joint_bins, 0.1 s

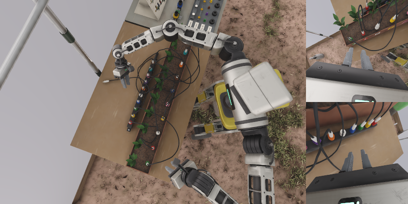R joints 85 36 -100 47 -45 73 -142, 582 -219 122, 0 62 -78, 61 62 49, 24. L joints 116 74 -95 123 -84 77 -16, 421 254 301, 41 -21 -89, -86 -42 -30, 24. Torso joints 470. Base. Camera 478 117 1135, -3 -20 -98, -99 17 0

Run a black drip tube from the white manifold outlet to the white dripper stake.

137 119 124 120 120 131 134 56 128 128 128 128 128 128 128 55 128 128 128 128
